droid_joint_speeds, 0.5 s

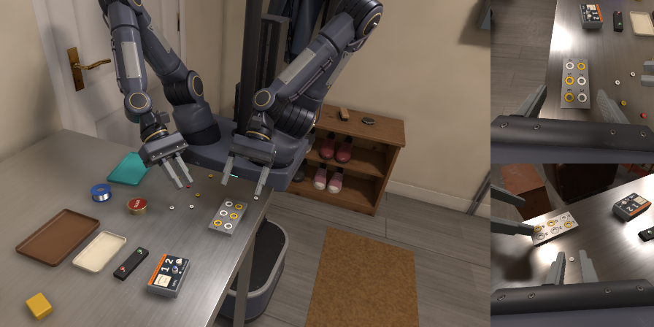R joints -5 29 15 116 54 20 73, 447 42 70, 25 74 -62, 95 -32 1, 22. L joints 16 2 37 145 79 -31 106, 388 175 70, 70 3 -71, 5 -100 1, 80. Torso joints 433. Camera 1015 423 588, -78 -30 -55, -41 91 8

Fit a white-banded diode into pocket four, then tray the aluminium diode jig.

[0.02, 0.14, 0.07, -0.01, 0.07, -0.14, -0.08, 0.80, -0.11, 0.28, 0.00, 0.01, -0.15, -0.29, 0.27, 0.27, 0.000]
